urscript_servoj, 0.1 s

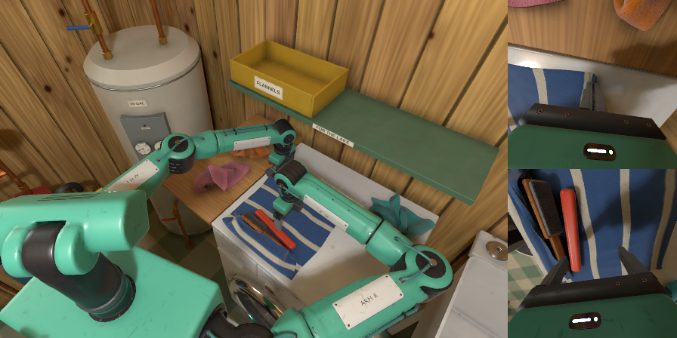R joints 86 44 -86 115 -94 93 -2, 522 -174 77, 4 -1 -100, 96 -28 4, 98. L joints 90 -8 -107 36 104 -80 -63, 746 -66 13, 0 0 -100, 96 -28 0, 2. Torso joints 579. Base. Camera 11 -306 899, 59 29 -75, 41 -91 -3
servoj([1.5020, 0.7672, -1.4927, 2.0109, -1.6452, 1.6188, -0.0428]) # right
rq_move(27) # right
servoj([1.5737, -0.1481, -1.8737, 0.6311, 1.8183, -1.3906, -1.1007]) # left
rq_move(250) # left
set_torso([0.579])
set_base([0.000, 0.000, 0.0000])

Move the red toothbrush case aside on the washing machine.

servoj([1.4962, 0.7412, -1.4855, 2.0322, -1.6100, 1.6304, 0.0056]) # right
servoj([1.5681, -0.1498, -1.8754, 0.6280, 1.8171, -1.3865, -1.1024]) # left
rq_move(255) # left
set_base([0.000, 0.000, 0.0005])
